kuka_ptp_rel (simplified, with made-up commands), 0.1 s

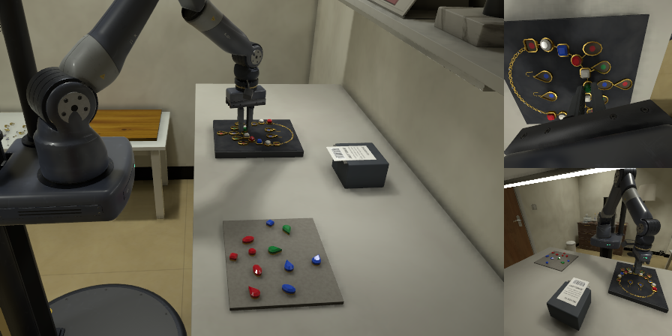R joints -35 53 75 0 52 112, 484 300 871, 0 0 -100, -97 -24 0, 14. Torso joints 526. Base. Camera 335 -870 1428, 13 85 -51, 99 -12 4

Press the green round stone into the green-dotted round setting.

PTP_REL {A1 0.03, A2 0.11, A3 0.00, A4 0.00, A5 -0.11, A6 -0.03}
GRIP(0.0)
